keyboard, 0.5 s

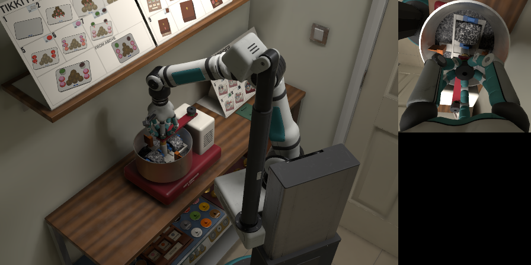R -139 1177 1288, 0 100 0, -13 0 99, 32, tips 0 -23 146, 23 -8 146, 15 20 146, -14 20 146, -24 -8 146. Base. Camera 2286, 0 68 74, 100 0 0

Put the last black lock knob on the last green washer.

> e56 x15 index 0 0 1
